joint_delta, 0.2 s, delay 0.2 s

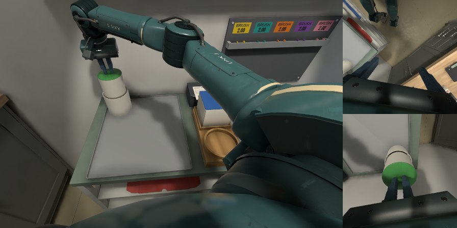R joints 93 18 -83 43 -103 89 -128, 671 -217 1064, 20 -9 -98, 47 88 1, 14. L joints 151 59 -112 108 -51 110 -129, 331 278 1273, 0 0 -100, 0 100 0, 110. Torso joints 440. Base. Head -40 45. Camera 92 -53 1371, 54 -46 -71, -65 -76 0

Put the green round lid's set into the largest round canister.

R460507490513489459512487 L500501500501500500500500 B500500500
